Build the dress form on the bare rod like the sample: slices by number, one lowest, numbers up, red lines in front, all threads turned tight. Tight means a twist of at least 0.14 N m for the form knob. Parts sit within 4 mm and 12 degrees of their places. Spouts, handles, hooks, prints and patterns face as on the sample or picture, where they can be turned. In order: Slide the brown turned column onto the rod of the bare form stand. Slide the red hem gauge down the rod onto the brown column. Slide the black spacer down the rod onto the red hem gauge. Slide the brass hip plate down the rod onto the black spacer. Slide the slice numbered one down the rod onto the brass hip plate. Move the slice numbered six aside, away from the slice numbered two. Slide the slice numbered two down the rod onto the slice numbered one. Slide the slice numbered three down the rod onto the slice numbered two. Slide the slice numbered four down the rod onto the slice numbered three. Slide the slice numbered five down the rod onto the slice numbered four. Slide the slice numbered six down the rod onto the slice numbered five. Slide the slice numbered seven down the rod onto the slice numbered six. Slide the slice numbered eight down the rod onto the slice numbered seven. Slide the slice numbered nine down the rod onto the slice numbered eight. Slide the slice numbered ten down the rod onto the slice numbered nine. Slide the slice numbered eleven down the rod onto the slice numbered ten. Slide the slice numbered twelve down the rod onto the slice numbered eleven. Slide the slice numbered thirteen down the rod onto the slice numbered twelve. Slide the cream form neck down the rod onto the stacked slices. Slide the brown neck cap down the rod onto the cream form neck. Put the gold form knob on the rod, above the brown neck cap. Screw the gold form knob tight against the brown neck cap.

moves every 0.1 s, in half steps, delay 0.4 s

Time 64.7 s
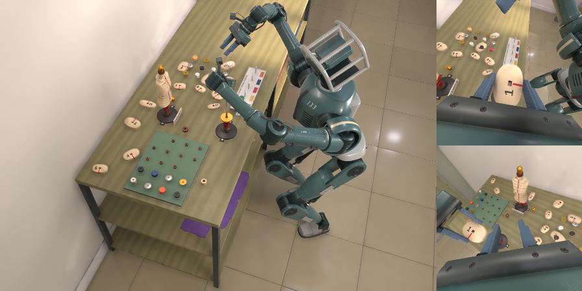C552 R503800620431568473464500593038e567801695 L508820590525569568594498466057e550806508

hold
hold
L500504500
L500510500
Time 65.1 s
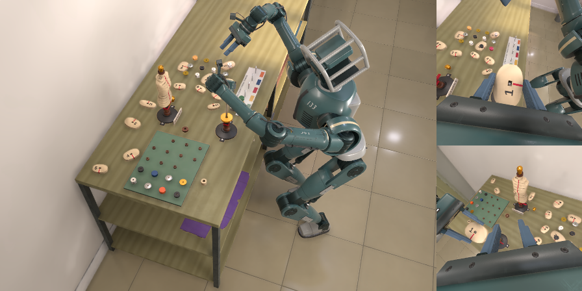C552 R503800620431568473464500593038e567801695 L508823590525569568594498466057e550808507

L500526498
L500542500
L500558500e496522481
L500572500
L500584500
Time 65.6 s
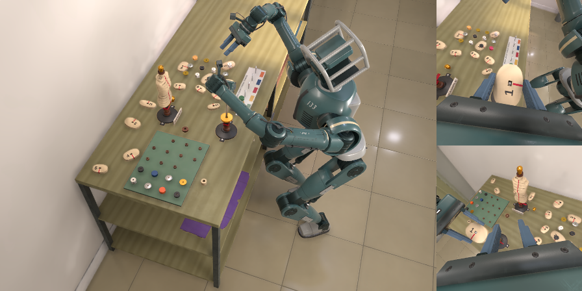C552 R503800620431568473464500593038e567801695 L508824590525569568594498467057e550808507

L500594500
L500594500
L500590500
L500580500
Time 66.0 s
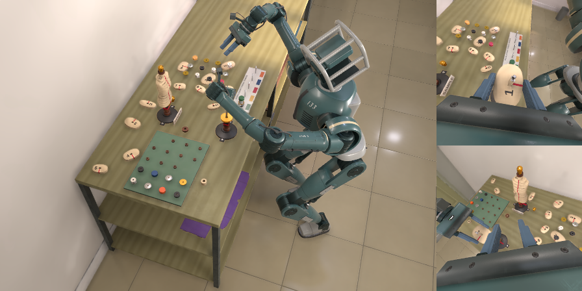C552 R503800620431568473464500593038e567801695 L508835590525569568594498466057e549813503

L500568500
L500556500
L500546500e500514498
L500534500e498508502
